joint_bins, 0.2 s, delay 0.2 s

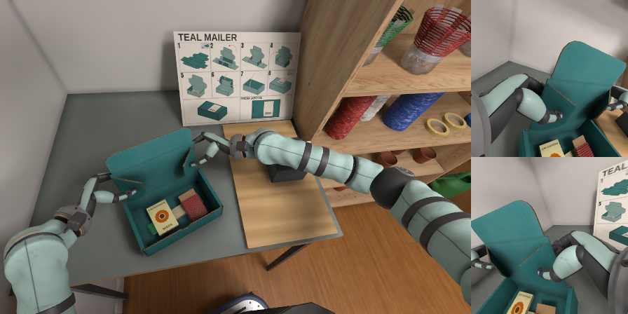R joints 49 38 -51 84 92 -24 50, 557 -8 152, -10 90 -42, 99 11 0, 20, tips 11 19 104, 18 50 106, 4 54 105. L joints 20 14 4 98 78 -69 51, 538 141 151, 10 -90 -42, -99 -11 0, 21, tips 12 -18 105, 18 -51 105, 3 -53 105. Torso joints 315. Base. Camera 230 78 654, 47 -32 -82, -43 -90 11

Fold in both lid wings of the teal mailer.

129 127 128 126 128 128 128 0 128 129 128 127 125 128 128 127 128 130 128 128 126 127 129 128 0 130 112 119 127 139 122 128 134 125 128 128 128 128
